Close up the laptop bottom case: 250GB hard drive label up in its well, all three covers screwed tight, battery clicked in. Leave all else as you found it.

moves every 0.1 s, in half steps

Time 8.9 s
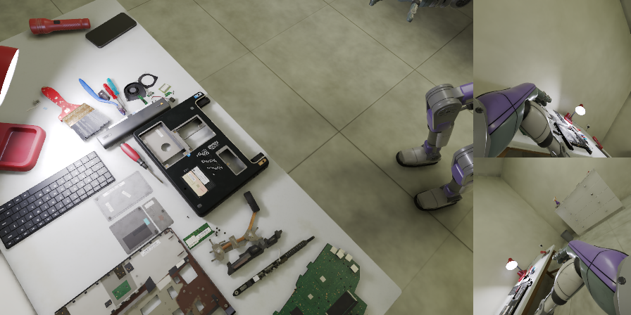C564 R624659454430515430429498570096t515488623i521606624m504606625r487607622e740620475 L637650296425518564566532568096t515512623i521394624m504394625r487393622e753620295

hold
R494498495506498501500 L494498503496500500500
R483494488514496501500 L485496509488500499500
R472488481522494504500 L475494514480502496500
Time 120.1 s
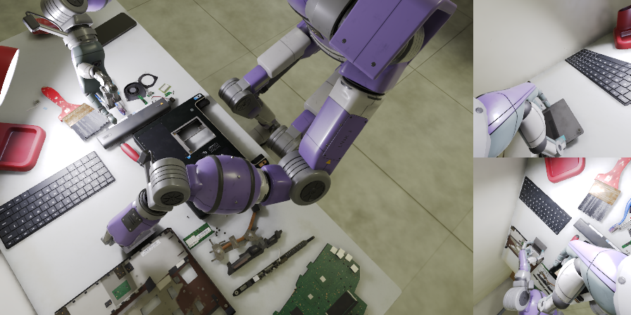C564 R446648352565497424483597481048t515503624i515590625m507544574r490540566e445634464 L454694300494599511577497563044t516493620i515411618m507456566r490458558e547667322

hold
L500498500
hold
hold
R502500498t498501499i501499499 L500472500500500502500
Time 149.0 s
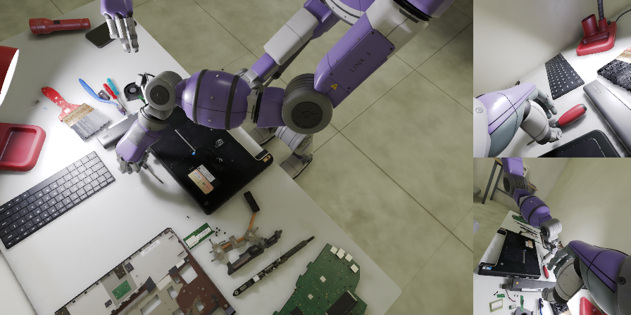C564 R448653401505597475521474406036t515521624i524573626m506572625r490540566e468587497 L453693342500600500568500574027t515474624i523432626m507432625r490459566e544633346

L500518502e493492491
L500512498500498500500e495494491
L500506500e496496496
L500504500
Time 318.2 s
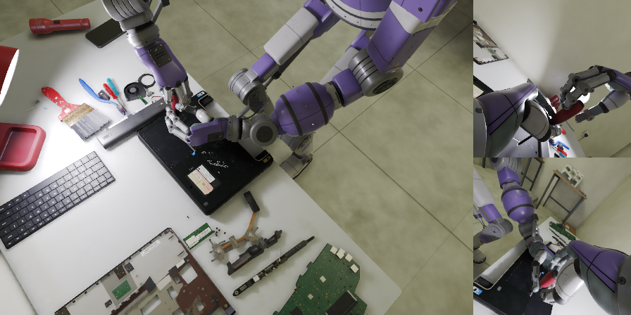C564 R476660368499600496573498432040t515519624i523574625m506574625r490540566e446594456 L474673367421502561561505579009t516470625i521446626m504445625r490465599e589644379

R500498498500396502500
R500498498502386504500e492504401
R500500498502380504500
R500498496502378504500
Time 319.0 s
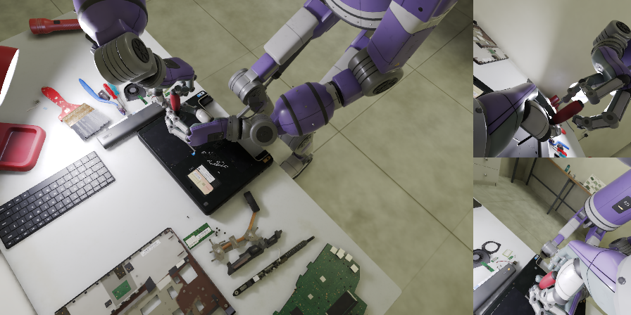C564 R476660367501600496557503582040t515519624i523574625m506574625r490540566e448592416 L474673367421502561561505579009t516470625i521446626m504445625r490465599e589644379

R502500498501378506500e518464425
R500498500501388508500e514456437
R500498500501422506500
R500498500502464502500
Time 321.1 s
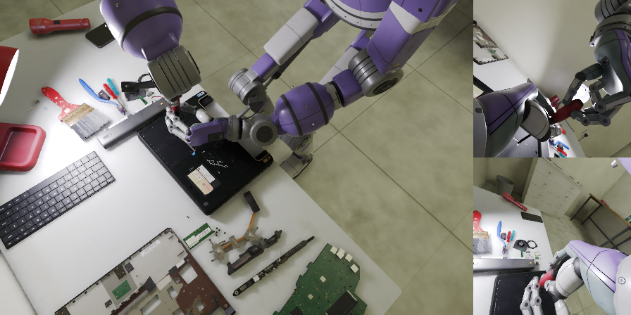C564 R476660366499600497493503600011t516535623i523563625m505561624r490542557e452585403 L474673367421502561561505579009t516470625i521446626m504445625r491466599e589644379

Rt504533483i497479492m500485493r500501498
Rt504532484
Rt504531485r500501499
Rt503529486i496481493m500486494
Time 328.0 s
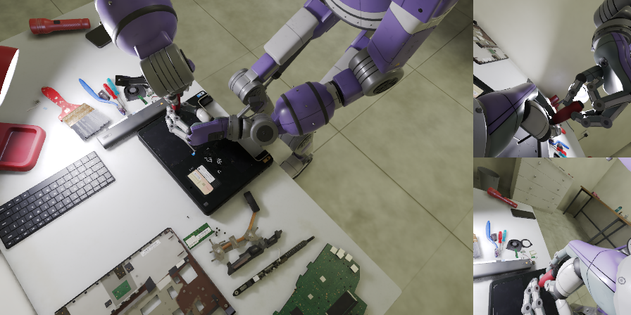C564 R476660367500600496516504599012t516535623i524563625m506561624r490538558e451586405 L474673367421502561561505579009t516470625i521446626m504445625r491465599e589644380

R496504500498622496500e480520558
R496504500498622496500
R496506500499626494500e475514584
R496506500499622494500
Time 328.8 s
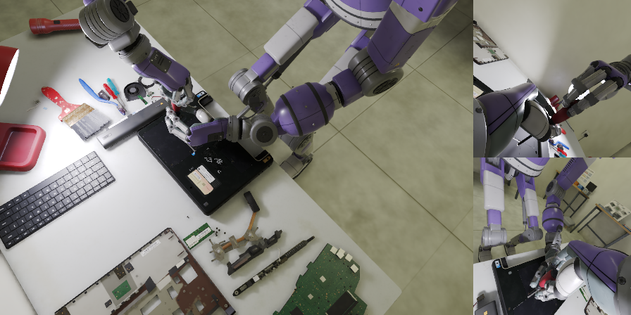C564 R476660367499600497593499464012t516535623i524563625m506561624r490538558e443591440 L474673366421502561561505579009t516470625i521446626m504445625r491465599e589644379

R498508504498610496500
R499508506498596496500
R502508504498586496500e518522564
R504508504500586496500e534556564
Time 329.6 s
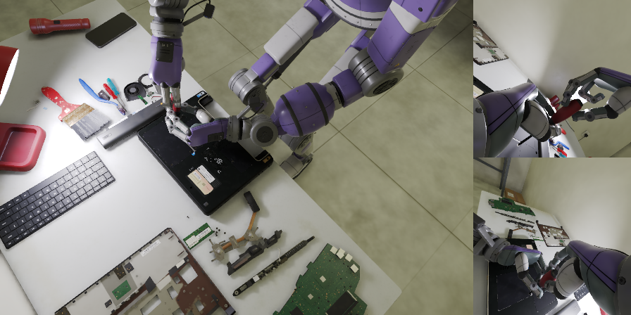C564 R476660367500600496482496402012t516535623i524563625m506561624r490538558e455606465 L474673366421502561561505579009t516470625i521446626m504445625r490465599e589644379

R500508500500616496500
R502506500500622496500e568602439
R502506500500624496500
R502506500500614496500e576584407
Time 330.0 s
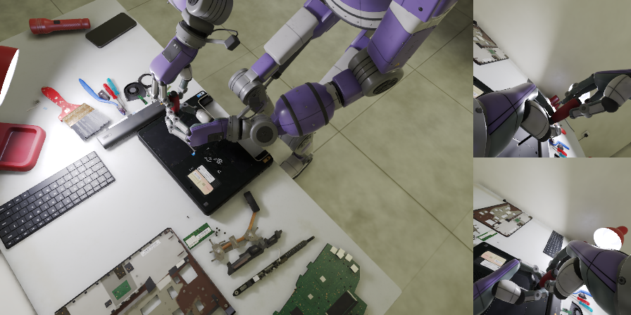C564 R476660367500600495413497450012t516535623i524563625m506561624r490538558e468626454 L474673366421502561561505579010t516470625i521446626m504445625r490466599e589644379

R504506502502570498500
R502506502504526500500
hold
hold
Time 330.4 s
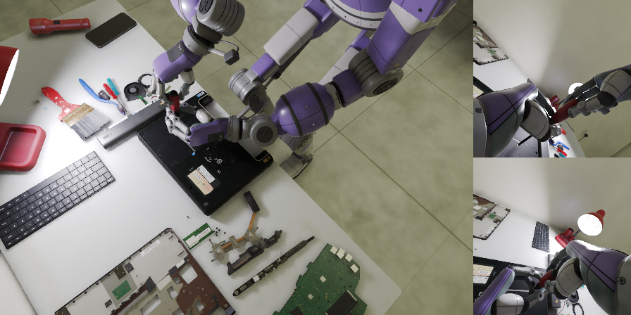C564 R476660367499600496405498469012t516535623i524563625m506561624r490538558e474632446 L474673366421502561561505579010t516470625i521446626m504445625r490466599e589644379

Rt502521491i498486495m500490495
Rt500506498i499496499m500497499
R500506500500498500500t500499500i500501500m500501500
Rt500499500i500502500m500502500
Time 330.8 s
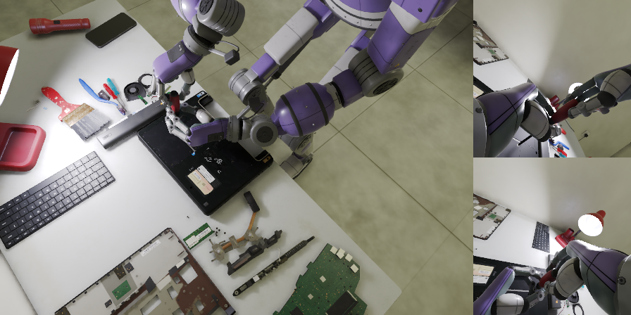C564 R477660367499600495405497468015t515533623i524565625m506562624r490538558e474632446 L474673366421502561561505579010t516470625i521446626m504445625r490466599e589644379

Rt500499500i500502500m500503500
R500502502502490500500t500498500i500502500m500503500
R498496502502452502500t500492500i499506500m500506500r500500502
R498492502500410502500t500488501i499510500m500510501r500501504e436434576
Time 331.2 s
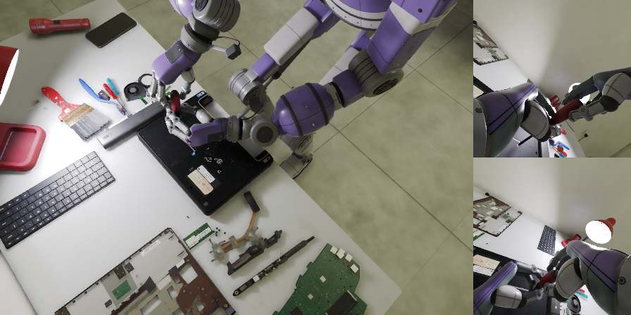C564 R476660367499600496415497447025t515528623i524570625m506567624r490538559e472630449 L474673366421502561561505579010t516470625i521446626m504445625r490466599e589644379

R498490502500386502500t500489501i500507500m500508501r500502506e423406587
R498490502500380504500i500503500e426394577
R498492502500384504500r500501503
R498496502500386502500r500501502
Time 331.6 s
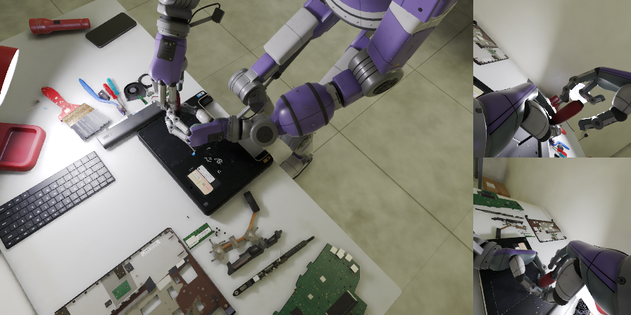C564 R476659368498600497485497401039t515520624i524575625m506573625r490540565e457610464 L474673366421502561561505579010t516470625i521446626m504445625r490466599e589644379

R498498502500396500500
R496496500498410500500e462438482
R496496498498414502500m500501500
R496498498500412502500
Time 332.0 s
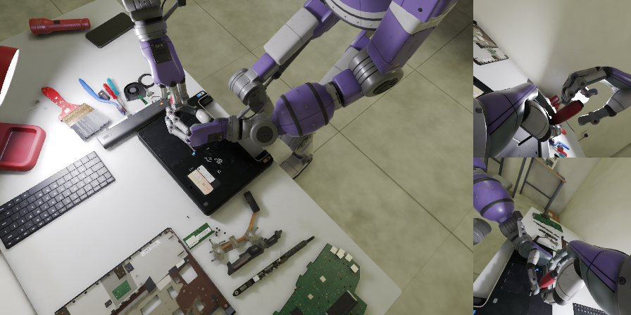C564 R476659368499600496542497409040t515519624i524575625m506574625r490540566e449597462 L474673366421502561561505579010t516470625i521446626m504445625r490466599e589644379

R498498498500410502500
R500498498500404502500
R500500498502392502500
R500500496502382504500e491502393
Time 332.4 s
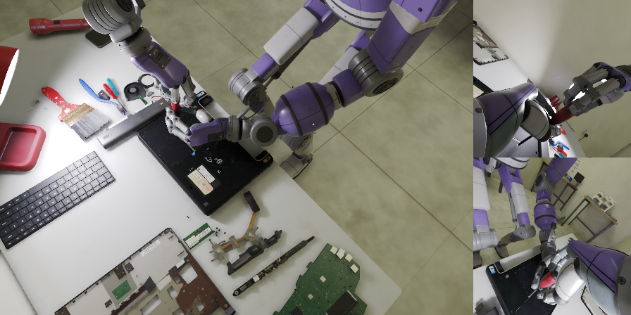C564 R475659368499600496595499469040t515519624i524575625m506574625r490540566e446597448 L474673366421502561561505579010t516470625i521446626m504445625r490466599e589644379

R502498496502380504500
R502496498502378504500
R502498498502378504500e511482389
R500500498503376506500
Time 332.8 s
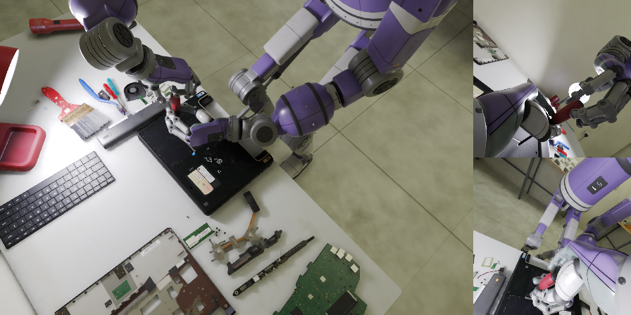C564 R476659367500600495584502554040t515519624i524575625m506574625r490540566e446595425 L474673366421502561561505579010t516470625i521446626m504445625r490466599e589644379

R500498498503380506500e520476405
R500498498501380506500e518470419
R500498498501380508500e515454427
R502500500501394506500e512442437
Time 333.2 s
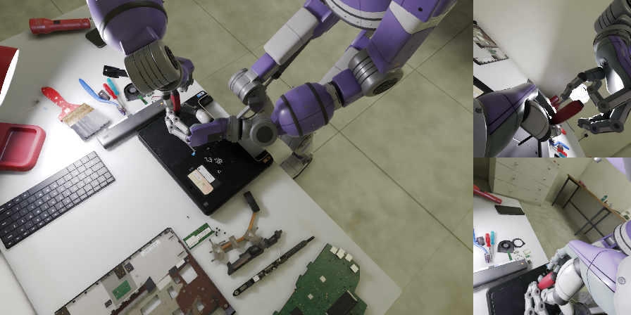C564 R476659367500600496513504599040t515519624i524575625m506574625r490540566e450588408 L474673366421502561561505579010t516470625i521446626m504445625r490466599e589644379

R500500500502432504500
R498498500502468502500
hold
R500500500500498500500
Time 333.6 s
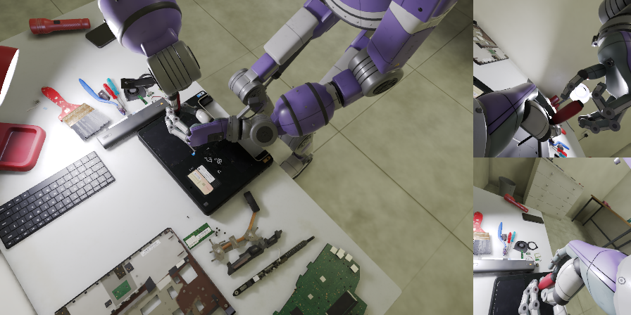C564 R476659367500600496490504599040t515519624i524575625m506574625r490540566e451583403 L474673366421502561561505579010t516470625i521446626m504445625r490466599e589644379

hold
hold
R502500496t500504500i500496500m500496500
R505502494t500509500i500490500m500491500
R505502494t500511500i500488500m500489500
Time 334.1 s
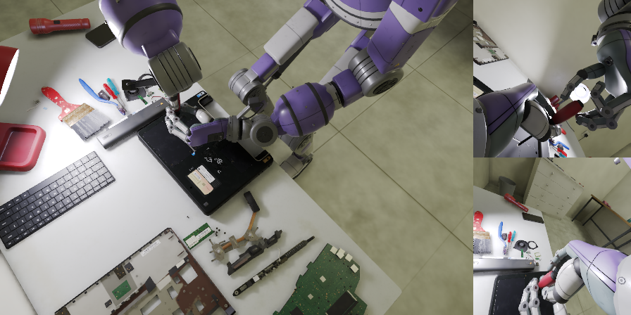C564 R476659366500600496490504599032t515523624i524570625m506570625r490540566e451584402 L474673366421502561561505579010t516470625i521446626m504445625r490466599e589644379

R503504494t500510500i500490500m500490500
R500504496500502500500t501508498i499496499m500496499r500500499
R500504498t502521492i498490496m500491496r500500497 Lr501499500
R500506500t504535483i497483493m499485492
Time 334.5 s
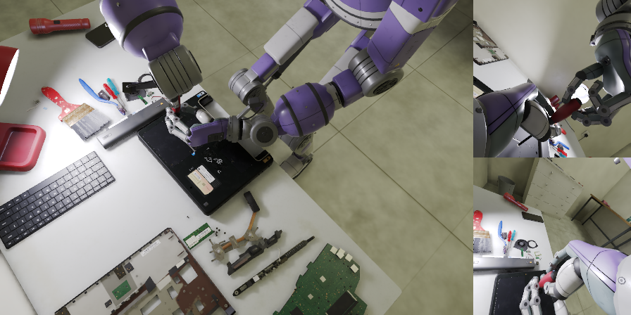C564 R477660366500600497491503600014t515533623i523563625m506562624r490540564e452584402 L474673366421502561561505579010t516470625i521446626m504445625r490466599e589644379

R500506500t505536481i497480491m499483491r500500497
R500506500t505536482i497478491m499481491r500500497
R500506500500502500500i497476491
R500508500m501485493r500501497
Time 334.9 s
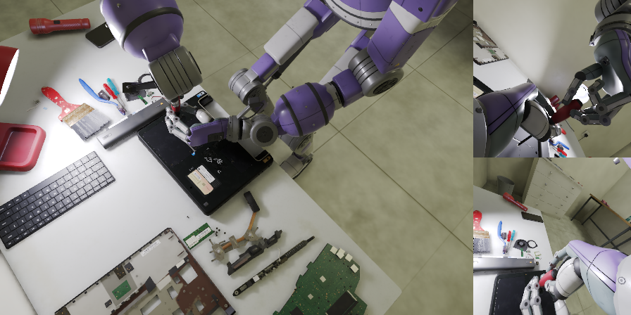C564 R477660366499600497492503600010t515536622i525564625m503558623r490541561e452584402 L474673366421502561561505579010t516470625i521446626m504445625r491465599e589644379

Ri496476490r500501497
Rt504531485i494477491m502489495
Rt503528487i494480492m502490495r500501497
R500508500498502500500t503525489i495483494m502492496
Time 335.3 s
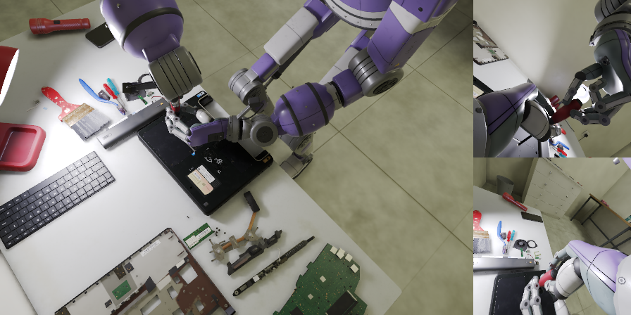C564 R477660366500600497492503600010t515535623i524564625m504558623r490542557e452584402 L474673366421502561561505579010t516470625i521446626m504445625r491465599e589644379

Rt502523491i497481493m501493497
Rt501521491i497482493r500501499
R498508500500500500500t501521492
Ri497483494m500493498
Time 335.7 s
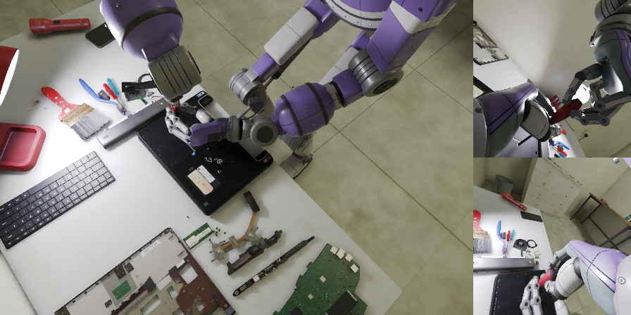C564 R477660366500600496493504600011t515535623i525563625m505559623r490543556e452585402 L474673366421502561561505579010t516470625i521446626m504445625r491465599e589644379

Rt503524490i496482493m500492496
hold
R500508500500508500500
R498508500500550498500t505527488i496480492m500490495e494508516
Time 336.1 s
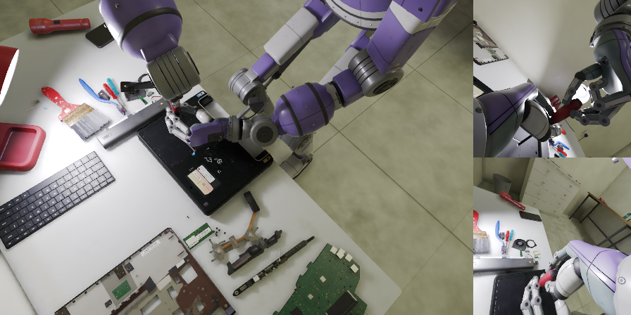C564 R477660366499600497499503600011t514535623i525563625m505559623r490543555e452585402 L474673366421502561561505579010t516470625i521446626m504445625r491465599e589644379

R498506500498594496500t505528487m500489495e484516537
R496506500498616496500t505529487i496479492
R496506502499624494500e473518572
R496506502499624494500
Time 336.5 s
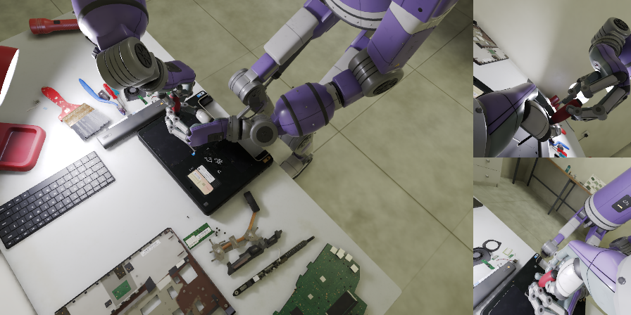C564 R476660366499600496574503567010t513535623i525562625m505559623r490543555e448588412 L474673366421502561561505579010t516470625i521446626m504445625r491465599e589644379

R496506504501624494500t506527488i495480492
R496508504501622494500t506525489i495481492m501490496e479512606
R496506504499624494500t506524490i496482492m501491496e484504615
R495506506498626496500i497482493
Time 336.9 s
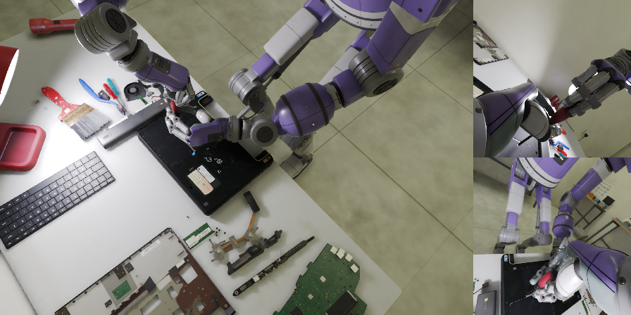C564 R476660366499600496600500497011t514535623i524563625m506560624r490543555e443589433 L474673366421502561561505579010t516470625i521446626m504445625r491465599e589644379

R497508508498622496500t505523491m500492497e499494610
R499506506499608494500t505523490e501486589
R499508506499590494500
R502508504498584496500e512508558
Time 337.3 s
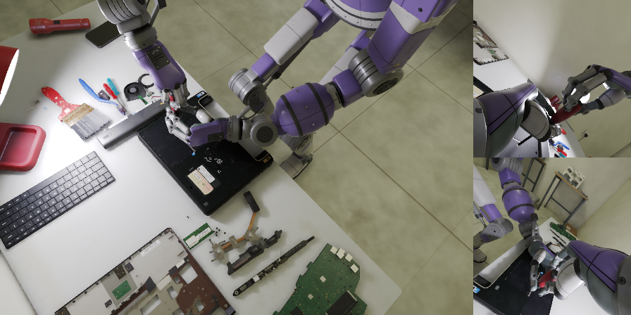C564 R475660367499600496563498422011t515535623i524563625m506559624r490543555e443587452 L474673366421502561561505579010t516470625i521446626m504445625r491465599e589644379

R504508504498582496500e524540559
R504506504498580496500t505525489i497480492m500491496e536566558
R501508506500584496500
R500508504500592496500
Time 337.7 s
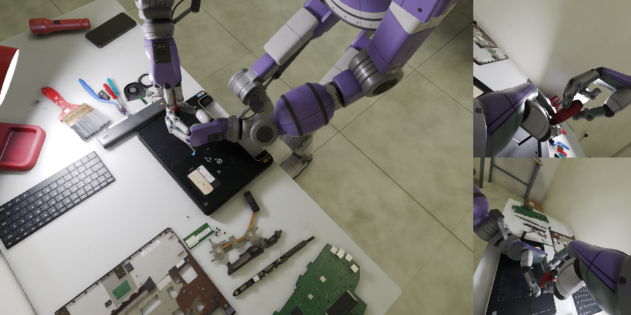C564 R475660367500600496507496400011t515535623i525563625m506559624r490543555e449597463 L474672366421502561561505579010t516470625i521446626m504445625r491465599e589644379

R502508502498602498500
R502506502498610498500
R502506502498620496500t505524490
R502506500500624496500e566604422
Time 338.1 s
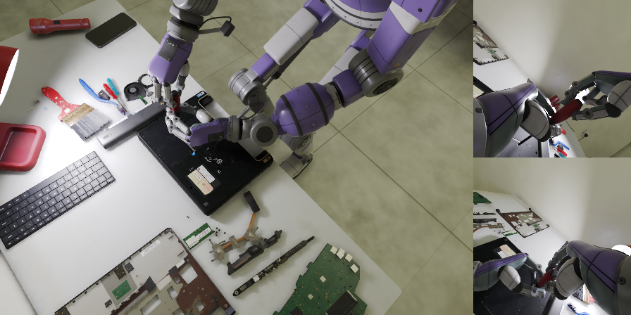C564 R476660368500600495432496426011t515535623i525563625m506559624r490543555e459615459 L474673366421502561561505579010t516470625i521446626m504445625r491465599e589644379

R504506500500624496500
R504506500500588498500t505523491m500492497
R504506502502540500500
hold
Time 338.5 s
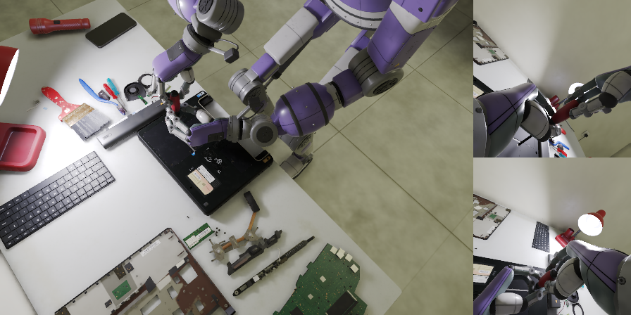C564 R476660368499600495405498468011t515535623i525563625m506559624r490543555e470629446 L474673366421502561561505579010t516470625i521446626m504445625r491465599e589644379

hold
R500500500500500500500
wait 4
R500504500t502512497i497490497m500497499
R500506500t501500500i500499500m500499500
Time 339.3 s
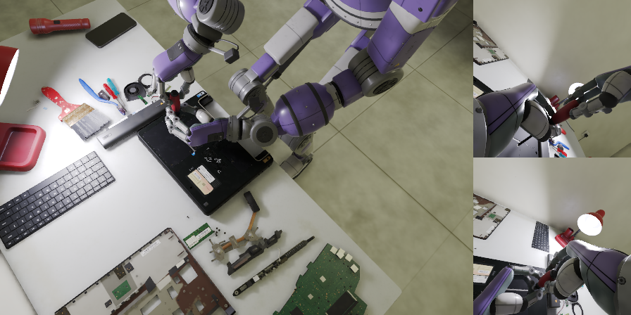C564 R476660368499600495405498469011t515534623i525563625m506559624r490543555e470629445 L474673366421502561561505579010t516470625i521446626m504445625r491465599e589644379

R500506500500498500500t500499500i500501500m500501500
Rt500499500i500501500m500502500
Rt500499500i500502500m500503500
R500500500500492500500t500498500i500503500m500503500
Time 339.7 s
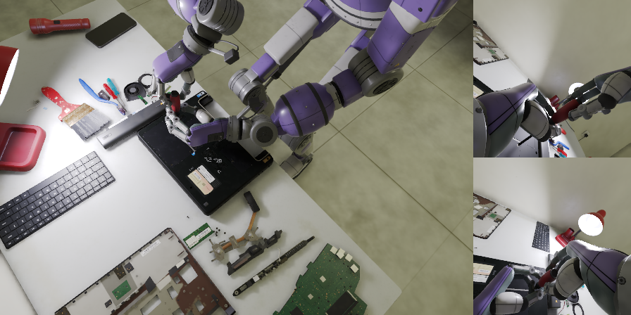C564 R476661368499600496405498468016t515532623i525565626m506561624r490543555e470629446 L474673366421502561561505579010t516470625i521446626m504445625r491465599e589644379

R498498500502456502500t500490500i500509500m500510501r500498504
R498494500502416504500t500488501i499509500m500512501r500497506e443438567
R498490500500394504500i499506500r500497507
R498490500500388502500i499502500r500499506
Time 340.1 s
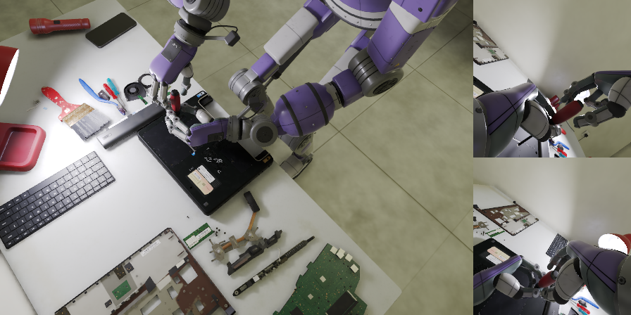C564 R476660368498600496434496425037t515521624i525574626m506573625r490540561e461618457 L474673366421502561561505579010t516470625i521446626m504445625r491465599e589644379

R500494500500390502500r500500504e446406555
R500496502500388502500
R498496502500398502500r500500501
R498496500498410500500r500500501e463430488
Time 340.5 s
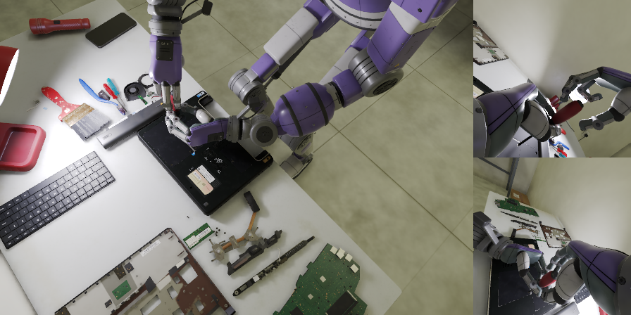C564 R476659368499600497505497400039t515519624i524574626m506574625r490540565e451601464 L474673366421502561561505579010t516470625i521446626m504445625r491465599e589644379

R498498498498414500500
R496498498500416502500
R496498498500416502500
R498498496500408502500
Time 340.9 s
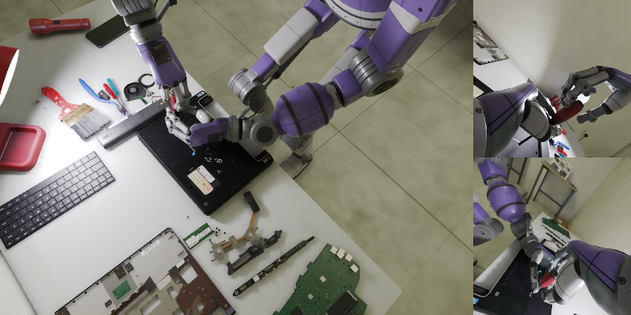C564 R476659368499600496556498417039t515519624i524574626m506574625r490540566e446592457 L474673366421502561561505579010t516470625i521446626m504445625r491465599e589644379

R500498496500398502500
R502498496502390502500
R502498498502388504500e496502397
R502498498502386504500
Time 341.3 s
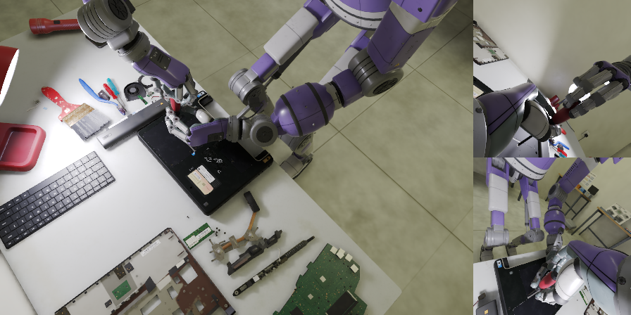C564 R476659367500600496599500488039t515519624i524574626m506574625r490540566e444593439 L474673366421502561561505579010t516470625i521446626m504445625r491465599e589644379

R500498498502386504500
R500498498502386504500e514488397
R500498498501390506500e516474405
R500498498501390506500
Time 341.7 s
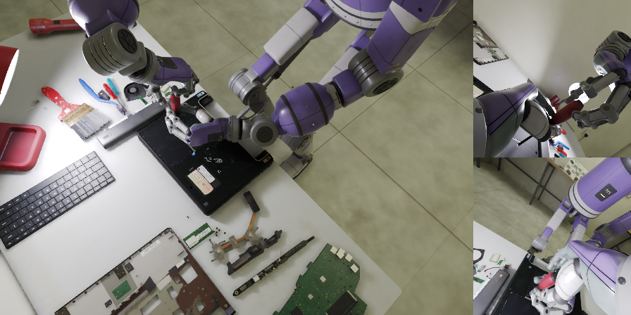C564 R476659367501600495577503564039t515519624i524574626m506574625r490540566e446591419 L474673366421502561561505579010t516470625i521446626m504445625r491465599e589644379

R502500498501388506500e522480424
R502500498501388506500
R500498498501388508500e518462438
R500498500501416506500e513460453
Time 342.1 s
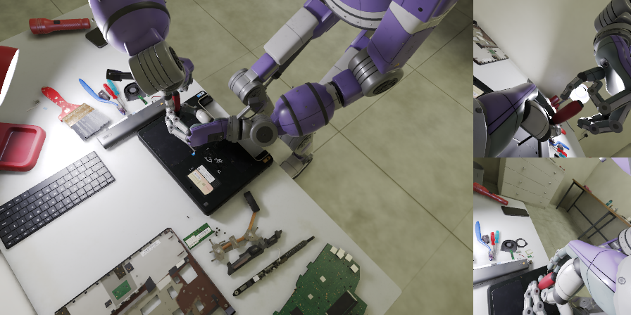C564 R476659367500600496506504600039t515519624i524574626m506574625r490540566e450586405 L474673366421502561561505579010t516470625i521446626m504445625r491465599e589644379

R500498500502450504500
R500500500500480502500
R500500500500494500500
hold
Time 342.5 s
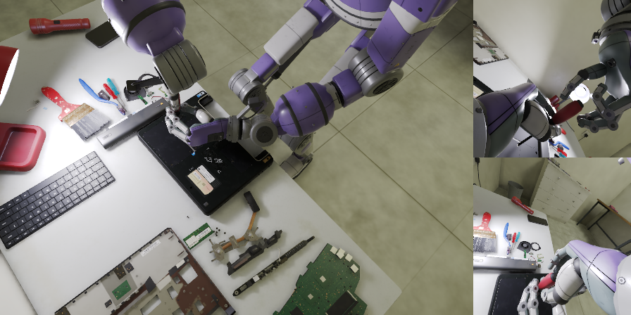C564 R476659367499600496483504598039t515519624i524574626m506574625r490540566e451582402 L474673366421502561561505579010t516470625i521446626m504445625r491465599e589644379

hold
R502502496t500501500i500498500m500499500
R503502492500502500500t500507500i500493500m500494500
R503502492t500512500i500487500m500489500
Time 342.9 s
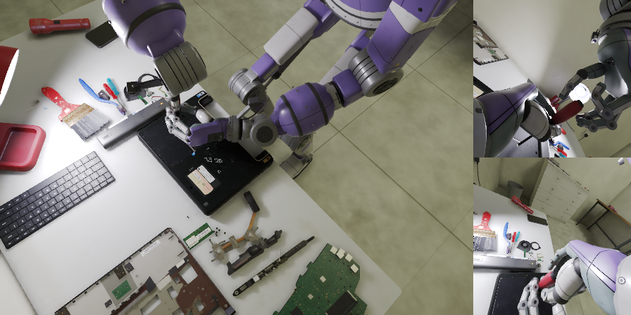C564 R476659366500600496483503599035t515521624i524572626m506572625r490540566e451583402 L474673366421502561561505579010t516470625i521446626m504445625r491465599e589644379

R502504496t500512500m500488500
R502506498t500505499i499496499m500498499
R502506500500502500500t501517494i498492497m500493497r500500498 Lr499501500
Rt503531486i497485494m499486493r500500497 Lr499501501
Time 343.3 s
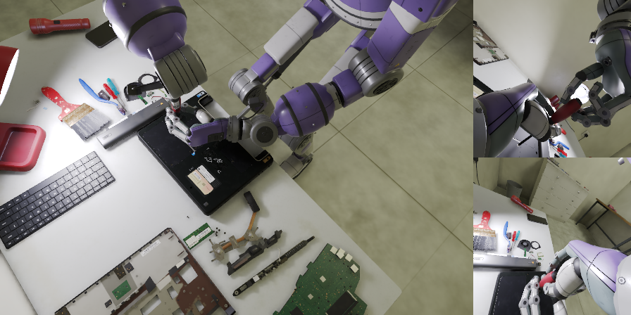C564 R477660366500600497484503599017t515531624i524563625m506564625r490540566e452583401 L474673366421502561561505579010t516470625i521446626m504445625r491465599e589644379

R500504500t504534484i497482493m499483492
R500504500t503524490i498487495m500487494r500500497
R500506500t503526489i498485495m500485494r500500497 Lr501499500
R500506500500502500500t503529486i498483494m500483493 Lr501499499
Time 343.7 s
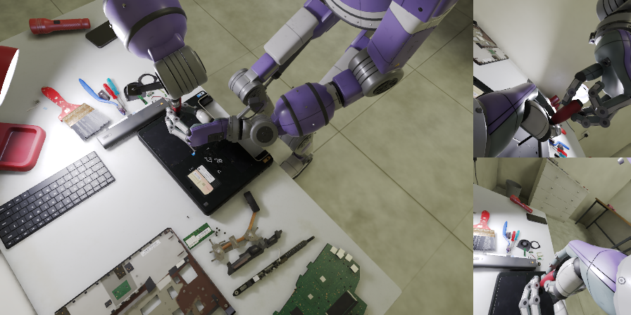C564 R477660366499600497484503599012t516535623i523561625m506563624r490540561e452584401 L474673366421502561561505579010t516470625i521446626m504445625r490466600e589644379

Rt503533483i497481492m499481491r500501497 Lr501498499
Rt503534482
Rt503532484i497483493m499482492r500501497 Lr499500500
Rt503530485i497484493m499483492
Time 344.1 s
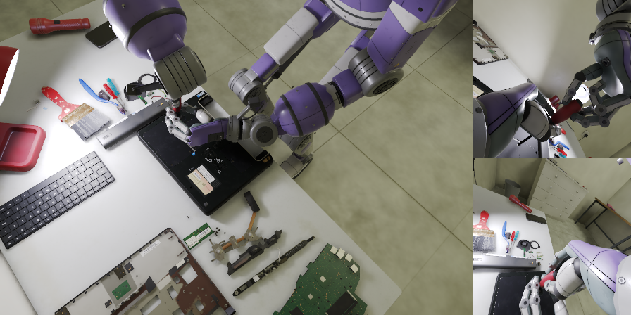C564 R477660366499600497485503599011t516535623i524560625m506563624r490541559e452584401 L474673366421502561561505579010t516470625i521446626m504445625r491464599e589644379

Rt502528487i497486494m499484493r500501498
Rt502526489i497487495m499485494
Rt501524490i498487495m500486494r500501499
R500506500500510500500i498487495r500501499
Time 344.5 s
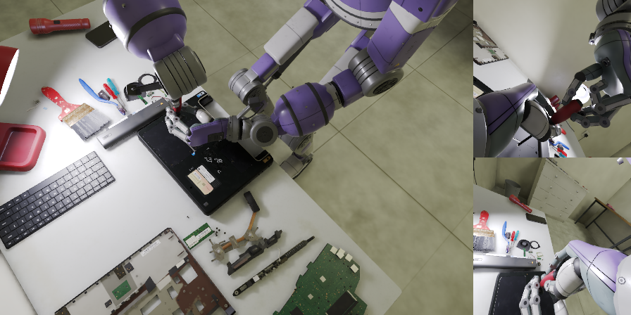C564 R477660366499600497485503599011t516535623i523560625m505563624r490542556e452584401 L474673366421502561561505579010t516470625i521446626m504445625r490465599e589644379

R498506502498550498500t501523490i498488495
R496506504498594496500i498488496e484518539
R494506503499616494500t501524490 Lr501501501
R496506504499622494500t502527488i498487495m500485493e473516570
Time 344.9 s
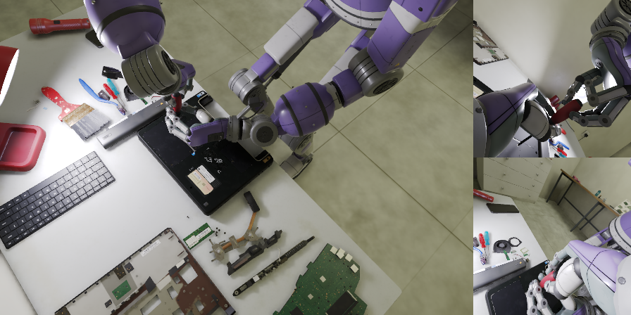C564 R476660366500600496541504591011t515535623i524560625m505563624r490543556e449587408 L474673366421502561561505579010t516470625i521446626m504445625r490465599e589644379

R497506506501624494500i498486494
R497506506501624494500
R497506506499624494500t501526488i497487495e479512608 Lr499500500
R497506506498622496500
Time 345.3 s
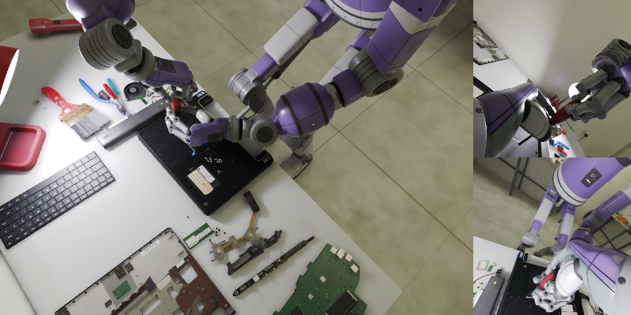C564 R476660367500600496597501525011t515535623i524559624m505563624r490543556e444589427 L474673366421502561561505579010t516470625i521446626m504445625r491466600e589644379

R499506506499622494500e491500614
R499506506499622494500
R500506504499608494500t502527488m500484493
R502506502498594496500t502528488i498487495
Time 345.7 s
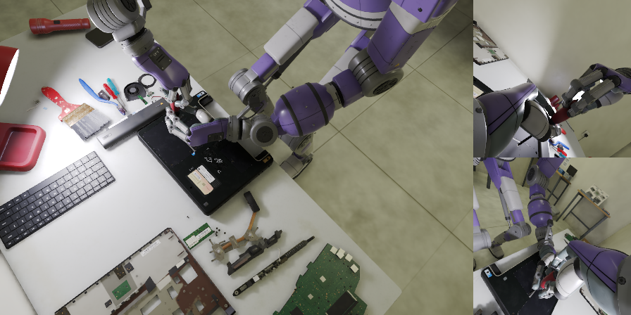C564 R476660368499600496582498443011t515535623i524559624m505563624r490543556e443589449 L474673366421502561561505579010t516470625i521446626m504445625r490466600e589644379

R504506502500584496500
R506506503499582494500e523532555
R506506501498582496500e538566558
R504506502500584496500t502526488i497489495m500485493e549582551
